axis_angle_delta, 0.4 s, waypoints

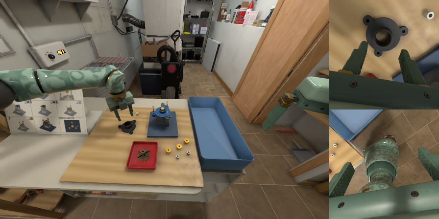R 382 -267 285, 0 0 -100, -32 -95 0, 110. L 545 279 99, 1 1 -100, 68 -74 0, 54. Camera 178 14 493, 75 12 -65, 16 -99 0

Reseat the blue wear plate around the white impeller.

right position: 0.0 0.0 0.0
left position: 2.0 -7.1 7.3; rotation: -0.02 0.04 1.00 7.4; gripper: 4.5
